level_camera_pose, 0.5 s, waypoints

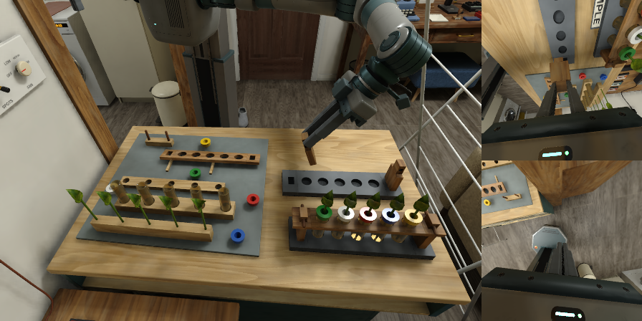R -532 226 945, 0 100 0, -90 0 43, 2. L 149 438 509, -56 82 5, -8 1 -100, 25. Base. Camera 1485, -4 71 70, 100 5 0
R367556486500600500410500543002 L537610377444582505492501400025 B500500500

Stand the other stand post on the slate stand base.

R367556486500600500410500543006 L532621374420560506492500400000
